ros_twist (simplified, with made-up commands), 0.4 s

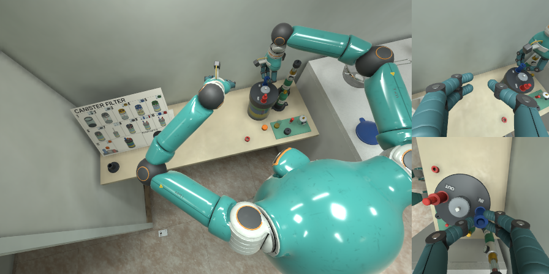R 553 -122 230, 1 1 -100, 100 -7 0, 15, tips 0 -18 145, 12 13 146, -12 15 146. L 522 119 367, 65 -36 -67, -49 -87 0, 25, tips 0 22 145, 12 -20 146, -12 -20 147. Base. Camera 73 285 988, 38 -5 -93, -33 -94 -8

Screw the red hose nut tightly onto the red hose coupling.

right_twist: {linear: {x: 0.001, y: 0.002, z: 0.000}, angular: {x: -0.01, y: 0.03, z: -2.05}}
right_gripper: {position: 0.000}
right_thumb: {thumb_x: 0.000, thumb_y: 0.000, thumb_z: 0.000}
right_index: {index_x: 0.000, index_y: 0.000, index_z: 0.000}
right_middle: {middle_x: 0.000, middle_y: 0.000, middle_z: 0.000}
left_twist: {linear: {x: 0.000, y: 0.000, z: 0.000}, angular: {x: 0.00, y: 0.00, z: 0.00}}
left_gripper: {position: 0.025}
left_thumb: {thumb_x: 0.000, thumb_y: 0.000, thumb_z: 0.000}
left_index: {index_x: 0.000, index_y: 0.000, index_z: 0.000}
left_middle: {middle_x: 0.000, middle_y: 0.000, middle_z: 0.000}
cmd_vel: {linear: {x: 0.000, y: 0.000}, angular: {z: 0.000}}
